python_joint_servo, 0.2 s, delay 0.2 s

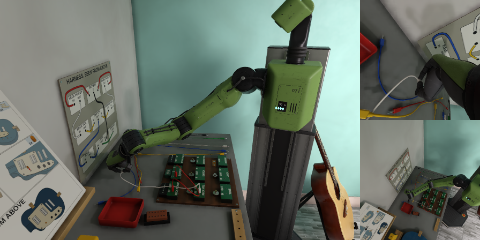R joints 21 45 82 -108 47, 417 -574 851, -42 -7 -90, 25 -97 -4, 0, tips 16 33 107, 19 52 109, 7 44 67, -10 42 60. Torso joints 653. Base. Camera 1025 8 1412, -82 -42 -38, -45 90 -2
arm.servo_j([0.371, 0.793, 1.423, -1.882, 0.826])
arm.gripper.move(0.000)
arm.move_thumb(0.016, 0.033, 0.107)
arm.move_index(0.019, 0.052, 0.109)
arm.move_middle(0.007, 0.044, 0.067)
arm.move_ring(-0.010, 0.042, 0.060)
torso.move(0.653)
base.move(0.000, 0.000, 0.000)

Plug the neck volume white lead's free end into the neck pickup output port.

arm.servo_j([0.332, 0.767, 1.375, -1.792, 0.875])
arm.move_thumb(0.017, 0.034, 0.105)
arm.move_index(0.020, 0.046, 0.106)
arm.move_middle(0.007, 0.044, 0.068)
